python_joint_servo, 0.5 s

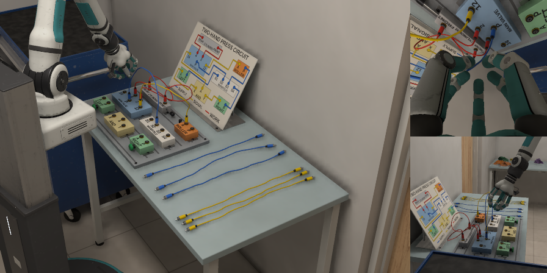R joints -26 18 131 83 -5 -130, 530 211 217, 49 16 -86, 23 92 30, 29, tips 0 -22 146, 21 -7 147, 13 18 146, -13 19 147, -21 -7 147. Torso joints 793. Base. Camera -770 -1561 1346, 58 59 -55, 71 -70 0
arm.servo_j([-0.459, 0.322, 2.291, 1.451, -0.079, -2.267])
arm.gripper.move(0.029)
arm.move_thumb(0.000, -0.022, 0.146)
arm.move_index(0.021, -0.007, 0.147)
arm.move_middle(0.013, 0.018, 0.146)
arm.move_ring(-0.013, 0.019, 0.147)
arm.move_little(-0.021, -0.007, 0.147)
torso.move(0.793)
base.move(0.000, 0.000, 0.000)

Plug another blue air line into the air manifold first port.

arm.servo_j([-0.275, 0.231, 2.396, 1.358, 0.092, -2.258])
arm.move_ring(-0.014, 0.018, 0.147)
arm.move_little(-0.022, -0.007, 0.147)
